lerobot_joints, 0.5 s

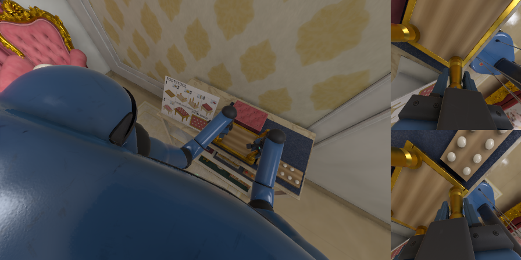R joints -14 13 95 0 -108 53, 500 -115 132, 0 0 -100, -63 -77 0, 36. L joints -13 13 95 0 -108 -52, 500 120 132, 0 0 -100, -91 -42 0, 36. Torso joints 768. Base. Camera 84 37 881, 40 28 -87, 57 -82 0
{"right_j1.pos": -13.7, "right_j2.pos": 13.0, "right_j3.pos": 95.0, "right_j4.pos": -0.3, "right_j5.pos": -107.8, "right_j6.pos": 52.8, "right_grip.pos": 39, "left_j1.pos": -12.9, "left_j2.pos": 12.9, "left_j3.pos": 95.1, "left_j4.pos": -0.2, "left_j5.pos": -108.1, "left_j6.pos": -52.2, "left_grip.pos": 39, "t1.pos": 768.3, "forward.pos": 0.0, "left.pos": 0.0, "turn_left.pos": 0.0}

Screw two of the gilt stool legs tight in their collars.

{"right_j1.pos": -13.7, "right_j2.pos": 13.0, "right_j3.pos": 95.0, "right_j4.pos": -0.2, "right_j5.pos": -107.8, "right_j6.pos": -14.5, "right_grip.pos": 39, "left_j1.pos": -12.9, "left_j2.pos": 13.0, "left_j3.pos": 95.1, "left_j4.pos": -0.1, "left_j5.pos": -108.3, "left_j6.pos": 15.4, "left_grip.pos": 39, "t1.pos": 768.3, "forward.pos": -0.1, "left.pos": 0.0, "turn_left.pos": 0.0}
